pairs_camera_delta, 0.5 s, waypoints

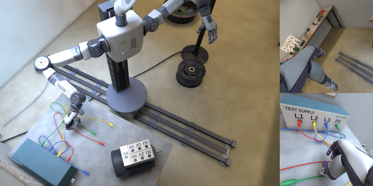R -427 232 1309, 18 74 65, -86 44 -26, 10, tips 18 29 107, 17 65 108, 7 43 74, -10 40 66, -21 39 59. L 421 -368 1288, 1 53 85, -55 -71 44, 96, tips 15 12 123, 21 -106 124, 4 -106 125, -13 -107 122, -28 -104 102. Base. Camera 1289, -1 -53 -85

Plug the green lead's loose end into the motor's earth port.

R: position x=+81 y=+13 z=+21 rotation rx=-1.2 ry=-12.9 rz=-22.2 grip=-1 thumb thumb_x=+0 thumb_y=-1 thumb_z=+0 index index_x=+0 index_y=+0 index_z=+0 middle middle_x=+0 middle_y=+0 middle_z=+0 ring ring_x=+0 ring_y=+0 ring_z=+0 little little_x=+0 little_y=+0 little_z=+0 | L: position x=+0 y=+0 z=+0 | base forward=+0 left=+0 turn_left=+0.0
